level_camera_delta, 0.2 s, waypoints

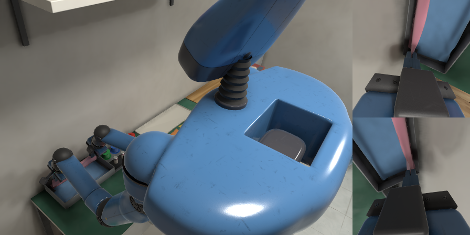R -349 1011 999, -36 89 29, -70 -46 54, 2. L -472 1010 841, -36 89 28, 70 46 -55, 3. Base. Camera 1113, 4 60 80, 100 -7 0

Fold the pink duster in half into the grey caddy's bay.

R507508494498500497498 L507508494498500497503 B500500500
